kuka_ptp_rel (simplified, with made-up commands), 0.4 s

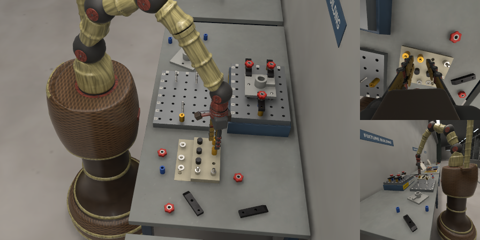R joints 21 23 32 92 0 34 -36, 553 -197 102, -1 0 -100, 26 -97 -1, 37. Torso joints 269. Base. Camera 494 -1280 1427, -5 67 -74, 100 8 0

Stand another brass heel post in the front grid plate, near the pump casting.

PTP_REL {A1 0.10, A2 0.50, A3 0.31, A4 -0.16, A5 0.00, A6 -0.65, A7 -0.10}
